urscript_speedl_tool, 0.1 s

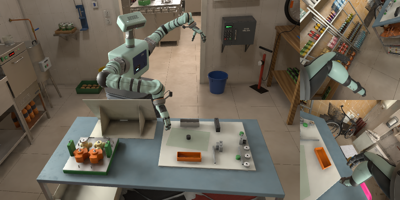R 17 798 1019, 1 100 0, 24 -1 -97, 39, tips 13 14 105, 20 65 105, 5 65 105. L 337 670 1937, 1 100 -1, -87 1 50, 81, tips 13 10 103, 18 -89 104, 3 -89 105. Base. Camera 1003, -5 53 85, 100 9 0

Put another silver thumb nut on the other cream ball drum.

speedl(in_tool([0.003, 0.007, 0.004, 0.00, 0.00, 0.00]), a=5) # right
rq_move(133) # right
set_thumb([0.000, 0.000, 0.000]) # right
set_index([0.000, 0.000, 0.000]) # right
set_middle([0.000, 0.000, 0.000]) # right
speedl(in_tool([0.004, -0.007, -0.001, 0.00, 0.00, 0.00]), a=5) # left
rq_move(0) # left
set_thumb([0.000, 0.000, 0.000]) # left
set_index([0.000, 0.000, 0.000]) # left
set_middle([0.000, 0.000, 0.000]) # left
set_base([0.178, -0.007, 0.22])
